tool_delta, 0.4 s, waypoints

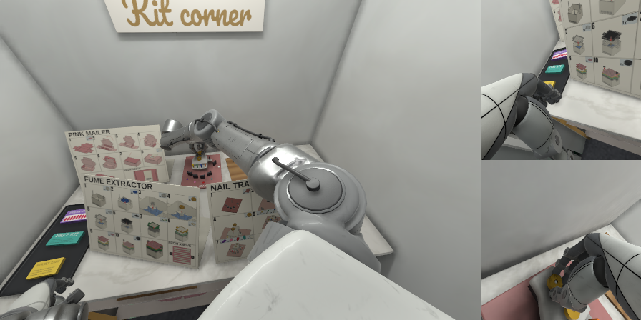R -241 595 743, 1 100 -1, 82 0 58, 14, tips 16 35 134, 27 69 135, 6 62 133, -11 46 60. L -412 527 60, 0 100 0, 80 0 -61, 104, tips 9 10 133, 25 -112 135, 6 -113 135, -11 -113 131. Base. Head -53 41. Camera 660, 0 66 75, 100 0 0

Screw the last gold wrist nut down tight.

R504500500500502512486t503536483i496481493m500489494r500500500 L500498501 B500500500 E501500
